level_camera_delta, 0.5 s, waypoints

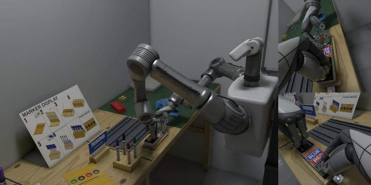R 86 882 1539, -3 74 -67, -100 0 4, 4, tips 16 35 135, 17 63 136, 7 47 80, -11 44 72. L 43 865 1436, 3 100 0, -20 0 -98, 0, tips 19 -50 130, 26 -57 134, 8 -59 134, -11 -47 60. Base. Camera 916, -1 39 92, 100 3 0

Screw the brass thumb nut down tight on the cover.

R500501499500500500496t501506498i500500499m500499500r500500500 L498500498500500500546t494534503i501476502m499482501r500504512 B500500500
